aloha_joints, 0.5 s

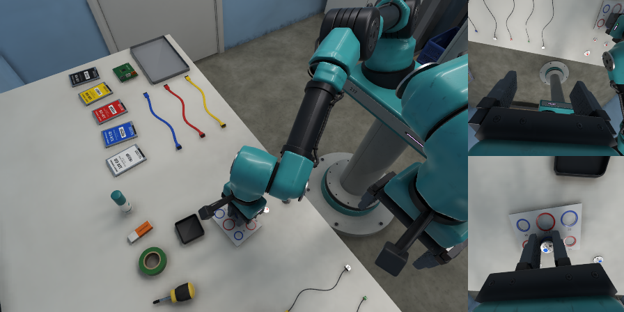R joints -23 72 51 -26 57 26, 820 52 29, 18 3 -98, 16 -99 0, 23. L joints -9 34 72 -20 78 14, 690 283 294, 0 0 -100, 0 -100 0, 94. Camera 967 275 702, -29 -47 -83, -84 54 -1
[-0.161, 0.588, 1.255, -0.352, 1.368, 0.244, 1.00, -0.407, 1.254, 0.898, -0.445, 0.989, 0.457, 0.25]

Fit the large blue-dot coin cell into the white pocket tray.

[-0.161, 0.589, 1.255, -0.352, 1.368, 0.244, 1.00, -0.399, 1.265, 0.891, -0.447, 0.983, 0.452, 0.19]
